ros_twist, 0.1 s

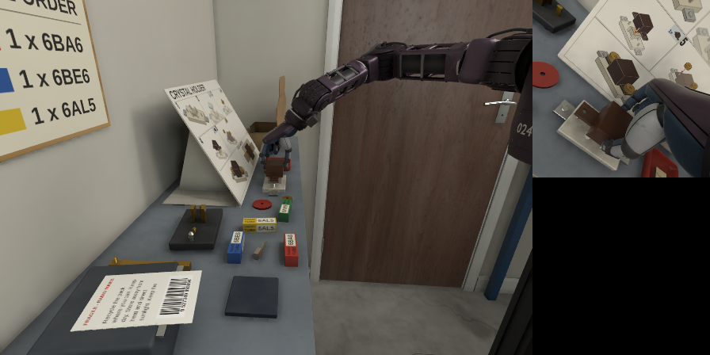R 545 -259 62, 0 0 -100, 100 0 0, 27, tips 12 12 104, 12 66 105, 5 38 53, -8 35 47, -18 35 43. Base. Camera 511 456 310, 7 -93 -37, -100 -8 0

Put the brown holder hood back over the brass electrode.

twist: {linear: {x: 0.000, y: 0.002, z: -0.025}, angular: {x: 0.00, y: 0.00, z: 0.00}}
gripper: {position: 0.011}
thumb: {thumb_x: 0.000, thumb_y: 0.000, thumb_z: 0.000}
index: {index_x: 0.000, index_y: 0.000, index_z: 0.000}
middle: {middle_x: 0.000, middle_y: 0.000, middle_z: 0.000}
ring: {ring_x: 0.000, ring_y: 0.000, ring_z: 0.000}
little: {little_x: 0.000, little_y: 0.000, little_z: 0.000}
cmd_vel: {linear: {x: 0.000, y: 0.000}, angular: {z: 0.00}}
